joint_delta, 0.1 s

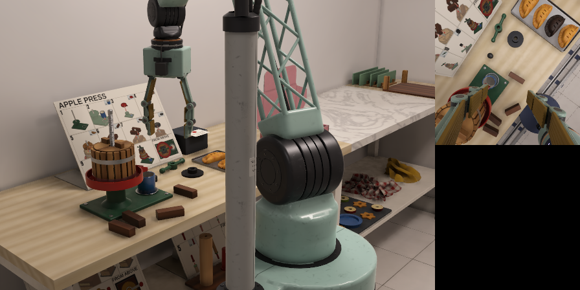R joints 13 21 119 1 41 43, 622 -133 217, 0 2 -100, -84 -54 -1, 100. Torso joints 64. Base. Camera -640 832 683, 70 -64 -31, -68 -73 -1

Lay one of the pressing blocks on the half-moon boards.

R519535539486419607500 B500500500
